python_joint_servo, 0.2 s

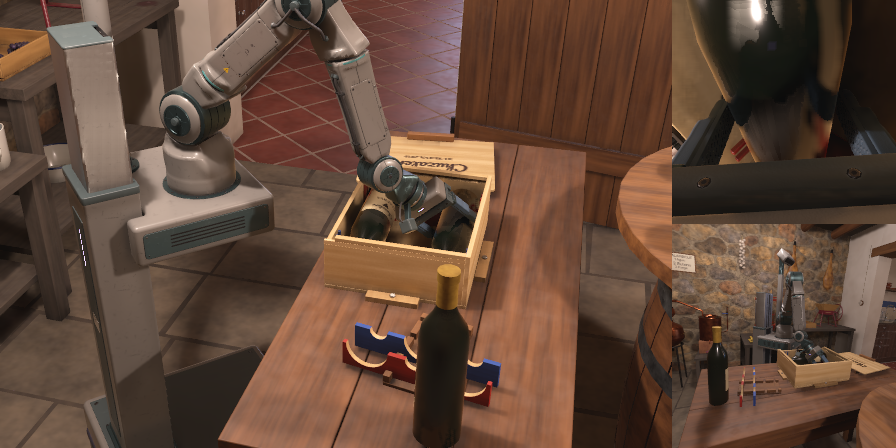R joints 59 40 7 125 127 34 -53, 467 -351 57, 73 -14 -67, -53 52 -67, 79. Torso joints 515. Base. Camera -448 -1514 913, 42 76 -50, 88 -48 0
arm.servo_j([1.024, 0.696, 0.124, 2.174, 2.215, 0.587, -0.921])
arm.gripper.move(0.079)
torso.move(0.515)
base.move(0.000, 0.000, 0.000)

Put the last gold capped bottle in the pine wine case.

arm.servo_j([1.027, 0.691, 0.123, 2.179, 2.209, 0.587, -0.919])
